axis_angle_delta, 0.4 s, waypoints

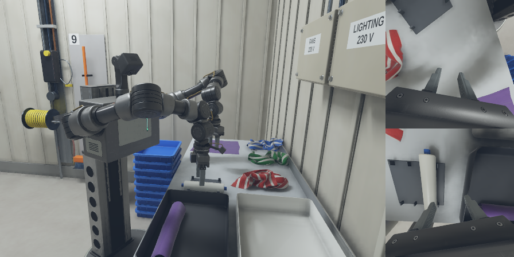R 511 -6 95, -2 -1 -100, 67 -75 0, 68. L 401 305 127, 0 0 -100, -94 34 0, 40. Base. Camera 1002 -817 558, -53 81 -25, 83 55 1

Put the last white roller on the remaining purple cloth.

right position: -1.6 6.3 -1.2; rotation: 0.04 -0.07 -1.00 16.5
left position: -0.1 0.2 0.0; rotation: 0.63 0.76 0.13 0.1
base: 0.0 0.0 0.0
